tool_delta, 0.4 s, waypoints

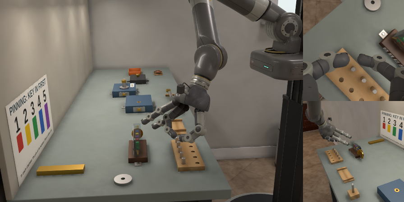R 70 408 905, -41 84 -35, -72 -7 69, 13, tips 0 -19 158, 30 123 158, 0 17 161, -30 123 158. Base. Camera 504, -1 30 95, 100 3 0

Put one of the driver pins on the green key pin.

R468476541501501499501t500500500i500500499m500500500r500501499
